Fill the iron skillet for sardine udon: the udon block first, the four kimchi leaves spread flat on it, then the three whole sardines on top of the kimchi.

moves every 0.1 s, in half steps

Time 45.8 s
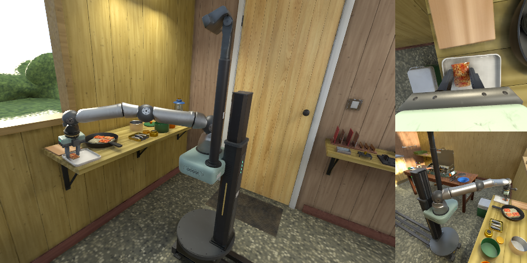C519 R335630488483598512556500583038e431567509

hold
R500492500
R502480500
R506456501
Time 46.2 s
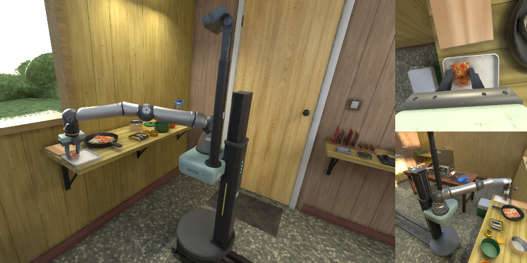C519 R335627488483598512556500583038e431566509

R510436508500498500497
R512446532500488500496e509436549
R512468559500476500509e508434576
R509486584500468498497
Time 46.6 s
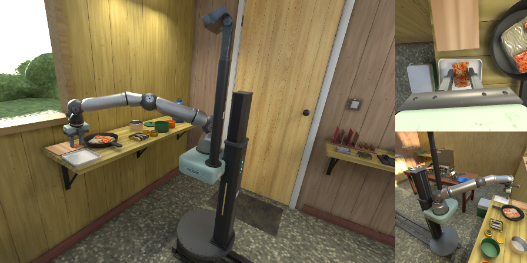C519 R337617498481598510546500589036e433553519

R510494596500464498500
R510500604500462500500
R512498604500462500500
R511500598500464500500
